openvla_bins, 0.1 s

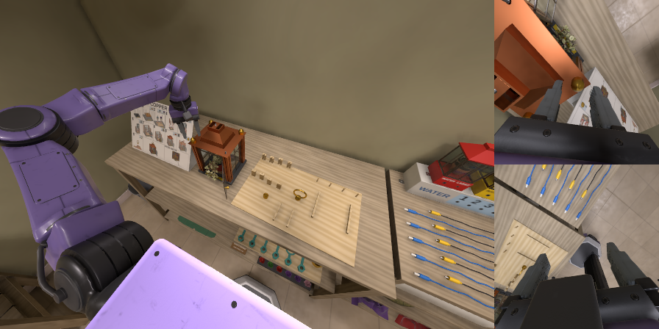R 612 126 278, 0 64 77, 32 72 -61, 94. L -228 -129 676, 0 64 77, -96 21 -18, 45. Base. Head 26 50. Camera 693, 0 -64 -77

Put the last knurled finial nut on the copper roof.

128 128 128 128 128 128 255 141 132 116 128 120 118 123 128 128 128 128 128
